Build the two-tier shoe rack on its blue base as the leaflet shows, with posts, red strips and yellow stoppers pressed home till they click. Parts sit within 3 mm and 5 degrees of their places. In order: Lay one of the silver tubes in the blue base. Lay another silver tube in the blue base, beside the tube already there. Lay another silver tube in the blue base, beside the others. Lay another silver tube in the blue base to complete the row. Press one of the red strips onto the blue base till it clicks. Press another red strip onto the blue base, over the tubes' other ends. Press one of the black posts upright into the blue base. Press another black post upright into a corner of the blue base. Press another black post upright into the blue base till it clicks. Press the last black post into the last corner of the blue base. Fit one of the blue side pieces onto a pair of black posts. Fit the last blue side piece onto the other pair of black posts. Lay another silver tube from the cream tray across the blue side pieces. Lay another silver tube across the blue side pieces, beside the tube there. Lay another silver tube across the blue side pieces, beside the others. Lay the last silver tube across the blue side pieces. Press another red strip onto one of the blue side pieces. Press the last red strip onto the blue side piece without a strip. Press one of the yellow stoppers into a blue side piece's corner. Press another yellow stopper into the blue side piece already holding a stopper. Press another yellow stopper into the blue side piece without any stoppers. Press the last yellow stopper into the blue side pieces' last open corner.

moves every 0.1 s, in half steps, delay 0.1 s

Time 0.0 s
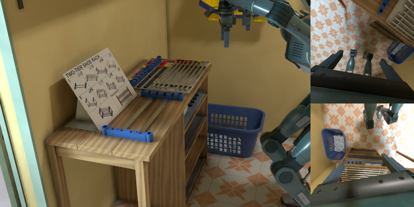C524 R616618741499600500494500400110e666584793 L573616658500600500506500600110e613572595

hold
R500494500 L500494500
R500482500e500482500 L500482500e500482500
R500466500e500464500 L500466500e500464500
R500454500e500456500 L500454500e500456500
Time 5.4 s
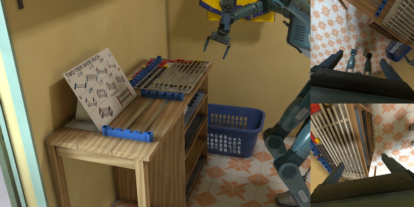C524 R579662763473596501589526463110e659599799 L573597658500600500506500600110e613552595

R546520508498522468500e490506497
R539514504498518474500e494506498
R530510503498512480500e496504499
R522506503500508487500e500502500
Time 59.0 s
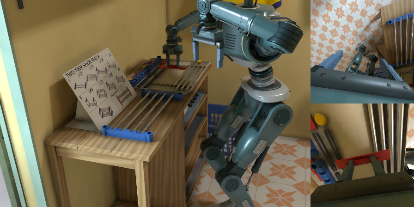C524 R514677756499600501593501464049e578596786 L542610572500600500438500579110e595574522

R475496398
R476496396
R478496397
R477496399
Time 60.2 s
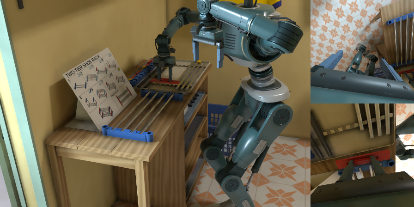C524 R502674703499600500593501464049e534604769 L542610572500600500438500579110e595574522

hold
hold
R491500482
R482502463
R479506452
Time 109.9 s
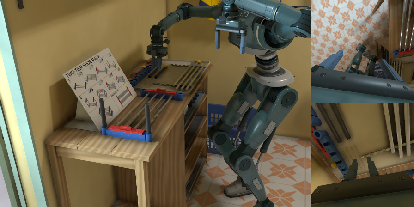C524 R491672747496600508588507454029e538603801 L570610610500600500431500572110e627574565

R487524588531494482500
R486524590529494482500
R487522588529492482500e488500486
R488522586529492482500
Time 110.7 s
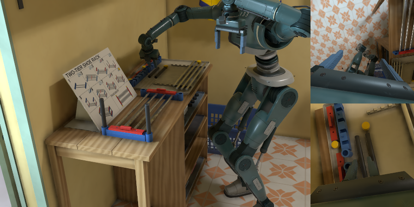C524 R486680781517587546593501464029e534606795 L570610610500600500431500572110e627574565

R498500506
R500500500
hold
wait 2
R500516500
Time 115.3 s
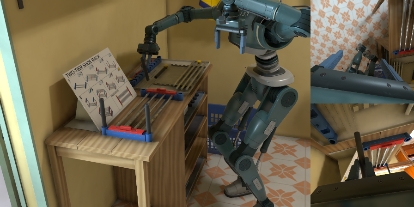C524 R475660716476575439593500463018e541610803 L570610610500600500431500572110e627574565

R492486445467500513500
R491488449469500511500
R493494462474500509500e497520491
R497500476483500507500
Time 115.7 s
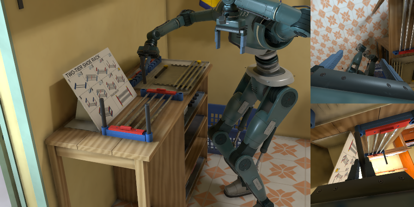C524 R473657705470555423593500464018e541615801 L570610610500600500431500572110e627574565

R499502489492500504500
R499500496497500501500
hold
hold
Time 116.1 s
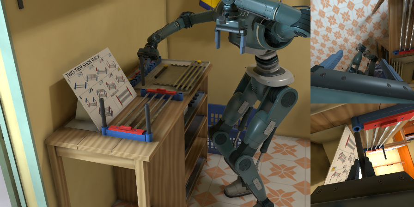C524 R473657702468550420593500463018e541616801 L570610610500600500431500572110e627574565

R497508489
R496516480
R497522484
R497522497
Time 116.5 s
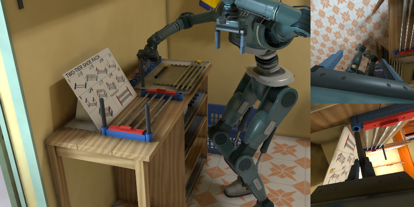C524 R472659700468550420593500463018e539618798 L570610610500600500431500572110e627574565

R500520500
R500518500
R500512500
hold
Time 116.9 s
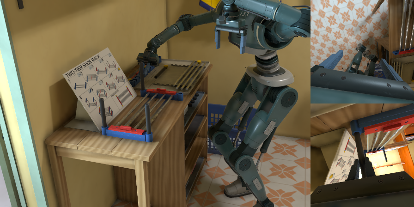C524 R472664699468550420593500463018e539620797 L570610610500600500431500572110e627574565

hold
R500508500
R500520500
R500524500
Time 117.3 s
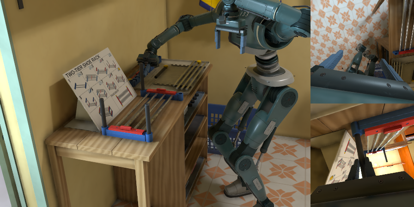C524 R472665699468550420593500463018e539621797 L570610610500600500431500572110e627574565

R500522500
R500522500
R502524501
R501534503
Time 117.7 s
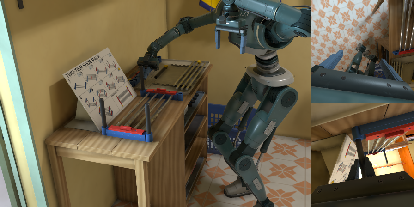C524 R472668699468549419593501463018e540624796 L570610610500600500431500572110e627574565

R501544503503500499500
R501544503
hold
R501542503
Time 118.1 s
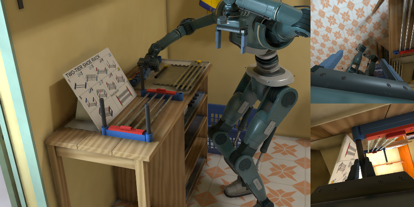C524 R472669699467546418593501463018e541626796 L571610610500600500431500572110e627574565

hold
R501540503
R501526503
R501512503
R501502503
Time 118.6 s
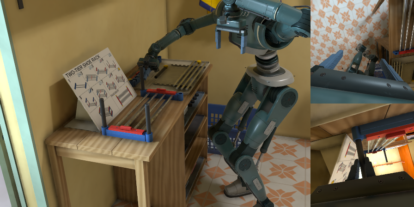C524 R472669699467548418593501463018e541625796 L570610610500600500431500572110e627574565

R502494501
R500492500
Re496486501
hold
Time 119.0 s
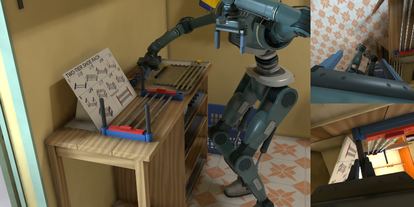C524 R472669699468550420593501463018e540623797 L570610610500600500431500572110e627574565

hold
hold
hold
hold
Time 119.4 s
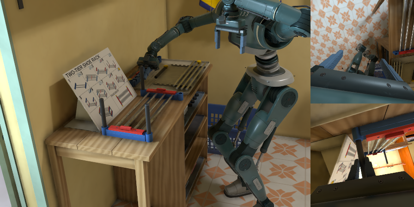C524 R472668699468550420593501463018e539622796 L570610610500600500431500572110e627574565

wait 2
R500502500
R500506500500500500516
R502504501
hold
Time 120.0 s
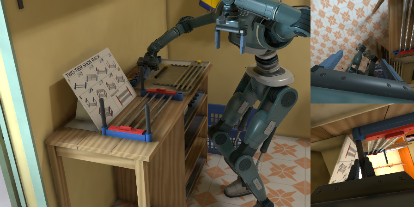C524 R472668699468550420593501463026e539623796 L570610610500600500431500572110e627574565

hold
R501502504
R506488514
R512476529500500500495
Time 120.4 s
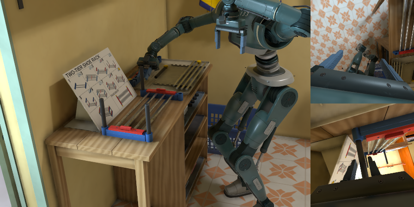C524 R472668701468550420593501463034e540622798 L570610610500600500431500572110e627574565

R518478550
R522488563
R519500567512500495500
R517510560524500491500
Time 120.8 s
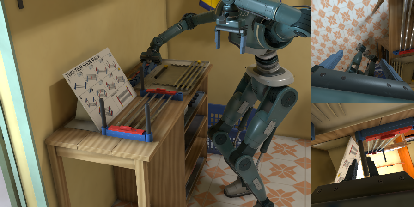C524 R477665714469554422593501463029e547617806 L570610610500600500431500572110e627574565

R515514553529500488500
R515518551531500487500
R514518550534500485500
R514516550536500486500
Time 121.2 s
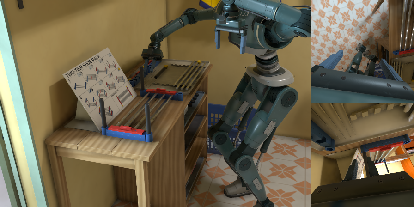C524 R480668725475573437593500463029e548611809 L570610610500600500431500572110e627574565

R515516551535500488500
R515516553533498487500
R515516553534498485500
R515516551534500485500e491488495
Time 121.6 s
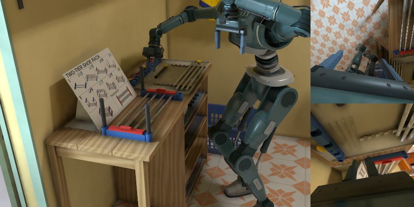C524 R484672738484591461593501464029e547609809 L570610610500600500431500572110e627574565

R515514551533500487500e488488492
R515514551535500488500e488490492
R515514551535500488500
R515512551533500487500
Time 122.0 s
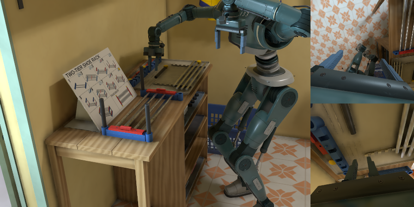C524 R487675748492598484593501464029e545607807 L570610610500600500431500572110e627574565

R515512553534500485500
R515512553534500485500
R515512551533500487500
R515510551533500487500
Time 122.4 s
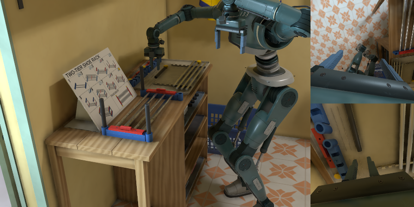C524 R490678760502600509593501464029e543607805 L570610610500600500431500572110e627574565

R515510551534500485500
R515508551534500485500
R515508551533498487500
R514506548533498489500
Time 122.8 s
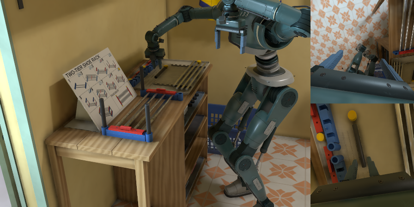C524 R494680773513592537593501464029e540607802 L570610610500600500431500572110e627574565

R511506537526500491500
R507504523517500493500
R503502511
R501500504503500499500
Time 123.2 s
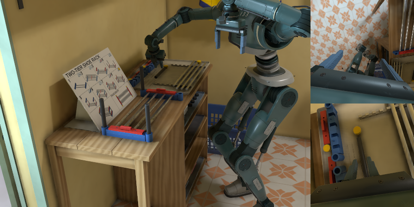C524 R495680777517587547594501465029e538608800 L570610610500600500431500572110e627574565

hold
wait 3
R501502498
hold
hold
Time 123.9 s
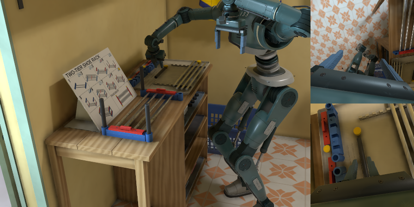C524 R495681777517587547593501464029e538608800 L570610610500600500431500572110e627574565

hold
R500516500
R500530500
R500534500
R500532500e496508492
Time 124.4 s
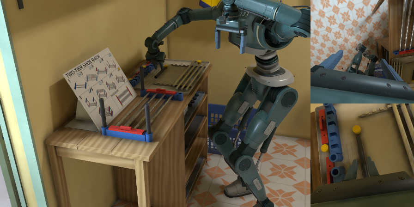C524 R495685777517587547593500464029e537611798 L570610610500600500431500572110e627574565

R500528500e494504492
R500524500
R500512500
hold
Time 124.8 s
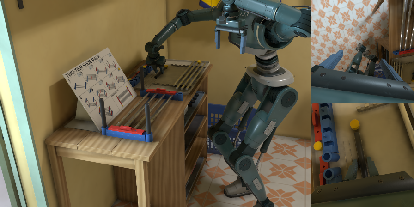C524 R495691777517587547593500464029e536612797 L570610610500600500431500572110e627574565

hold
R500500500500500500481
hold
hold
hold
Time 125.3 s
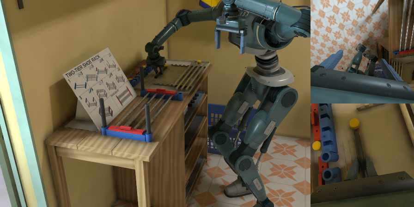C524 R495691777517587547593501464018e536612797 L570610610500600500431500572110e627574565

hold
hold
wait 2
R500480500
R502456494
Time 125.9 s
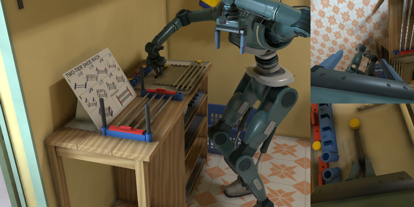C524 R495689777517587547593501465018e537611798 L570610610500600500431500572110e627574565

R505438476
R512434456498500499500
R517444440489498501500
R516460434481494500500
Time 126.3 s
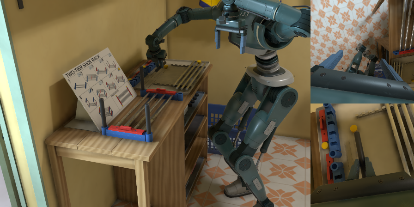C524 R498676768516588544594500465018e537607798 L570610610500600500431500572110e627574565

R516472436475490500500
R514478435468490501500
R514482435465490499500e506490508
R516484436465488499500
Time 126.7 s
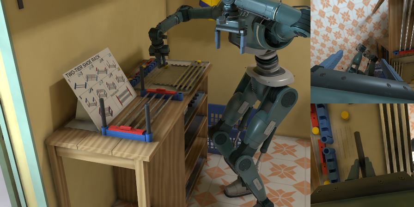C524 R501670754513596524596493474018e538605800 L570610610500600500431500572110e627574565

R516484436466488500500
R514484435466488500500
R514486435465488499500
R516486436464488501500
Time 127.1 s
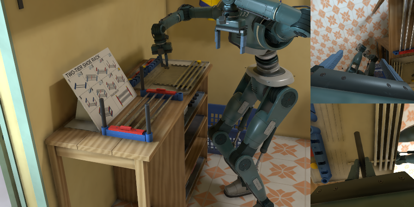C524 R504667739512599499598488486018e539606802 L570610610500600500431500572110e627574565

R516486436466490502500
R516484436466490500500
R516484434465488499500
R516484434464488501500e502502501
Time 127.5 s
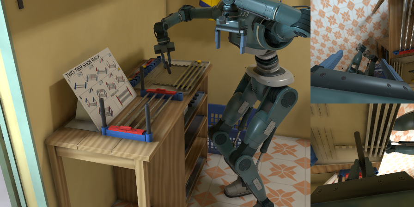C524 R508664725513596474599486498018e541607803 L570610610500600500431500572110e627574565

R518484435466488502500
R516482436466488500500
R516484436465490499500
R518484436465490499500
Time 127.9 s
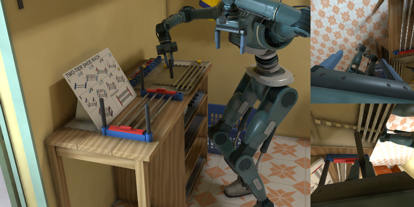C524 R512660710516586451599488510018e540609802 L570610610500600500431500572110e627574565

R518484436466488500500
R518484436466488502500
R518486436464490501500
R518488436465490499500
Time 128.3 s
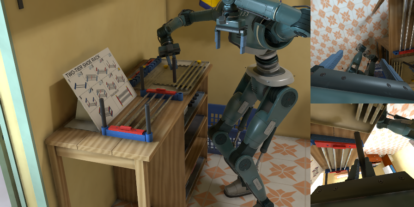C524 R516656694521568430597493523018e540615800 L570610610500600500431500572110e627574565

R517492438466488500500e490528478
R515496444468490501500
R513504460475492500500
R507510477483494501500
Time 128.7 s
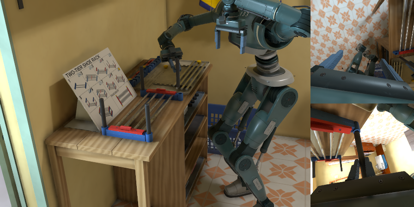C524 R519656684526553419595499530018e538622795 L570610610500600500431500572110e627574565

R503508490
hold
hold
R505508489500500500500
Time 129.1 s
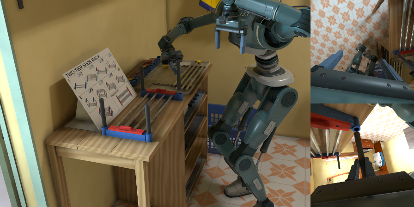C524 R520657683527551418595500531018e539623795 L570610610500600500431500572110e627574565

R508516480
R505520485
R502520494
R500522500
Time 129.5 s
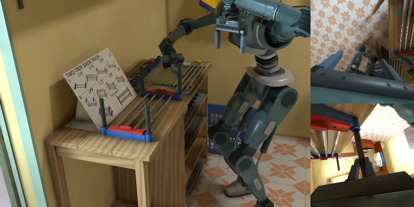C524 R521661680527551418595500532018e538626792 L570610610500600500431500572110e627574565

R500520500
R500512500
hold
hold
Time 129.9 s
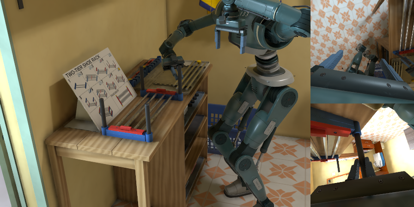C524 R521664680527551418595500531018e538627792 L570610610500600500431500572110e627574565

hold
R500510500
R500520500
R500524500
R500522500
